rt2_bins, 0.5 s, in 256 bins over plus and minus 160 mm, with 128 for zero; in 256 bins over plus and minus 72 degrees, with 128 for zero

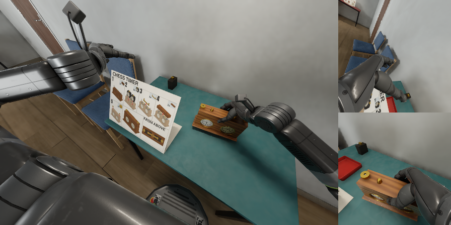R 508 -55 913, 0 50 -86, 100 -1 0, 51, tips 14 13 125, 21 78 126, 4 79 126, -12 79 122, -27 93 108. L 437 377 1175, 92 -17 -34, -20 -98 -5, 96, tips 15 12 123, 21 -106 124, 4 -106 125, -13 -107 122, -28 -104 102. Base. Camera 99 32 1346, 59 27 -76, 39 -92 -3

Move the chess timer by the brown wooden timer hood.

0 128 128 128 128 128 128 161 128 128 128 128 128 128 128 128 128 128 128 128 128 128 128 129 128 128 128 128 128 0 128 128 128 128 128 128 128 128 128 128 128 128 128 128 128 124 123 128
